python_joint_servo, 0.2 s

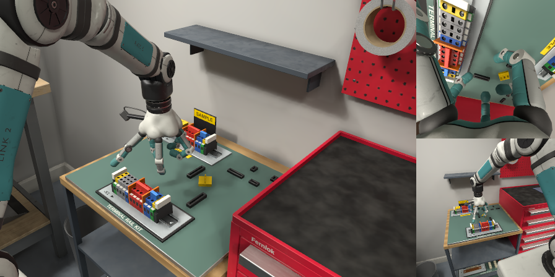R joints -18 27 98 -3 54 56, 592 159 104, 2 -4 -100, 80 -59 4, 102, tips 0 -124 124, 35 -11 146, 16 22 108, -16 22 108, -35 -11 147. Torso joints 594. Base. Camera 4 -411 650, 70 51 -50, 61 -80 3
arm.servo_j([-0.310, 0.480, 1.702, -0.056, 0.951, 0.979])
arm.gripper.move(0.102)
arm.move_thumb(0.000, -0.124, 0.124)
arm.move_index(0.035, -0.011, 0.146)
arm.move_middle(0.016, 0.022, 0.108)
arm.move_ring(-0.016, 0.022, 0.108)
arm.move_little(-0.035, -0.011, 0.147)
torso.move(0.594)
base.move(0.000, 0.000, 0.000)

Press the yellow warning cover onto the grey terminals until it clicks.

arm.servo_j([-0.256, 0.549, 1.612, -0.036, 0.971, 0.521])
